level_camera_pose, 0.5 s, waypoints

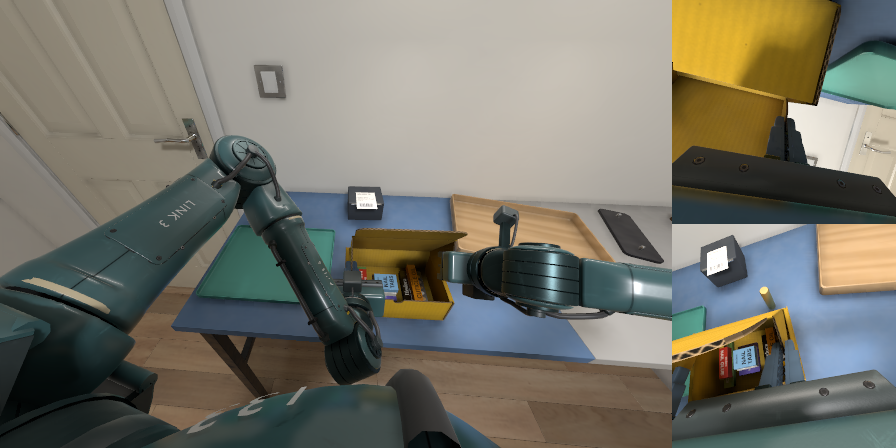R 232 358 293, 4 74 67, 100 3 -9, 5. L 34 392 317, 5 31 95, -100 2 5, 2. Base. Head 17 40. Camera 502, 0 64 77, 100 0 0
R558589323504574567600503491005 L508598329505531595400502505002 B500500500 E500500

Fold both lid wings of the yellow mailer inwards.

R558587322504574567600503491014 L508599329505532594400501505000
